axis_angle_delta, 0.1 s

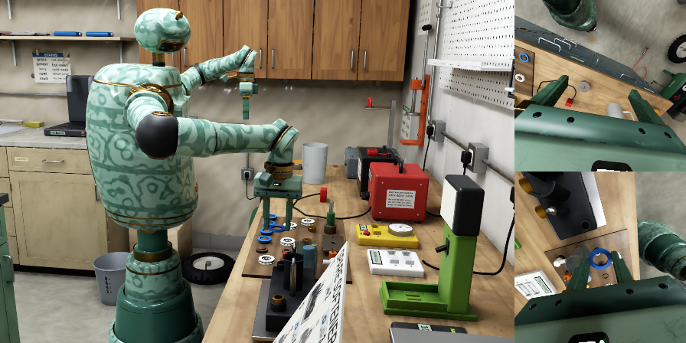R 373 -403 140, -1 0 -100, -98 20 1, 40. L 309 341 310, 0 0 -100, 0 100 0, 110. Base. Camera 276 -1489 542, 4 97 -24, 100 -4 1

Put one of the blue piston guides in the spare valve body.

right position: 1.0 -5.2 2.1; rotation: -0.51 -0.07 0.86 1.2; gripper: 3.2
base: 0.0 0.0 0.0
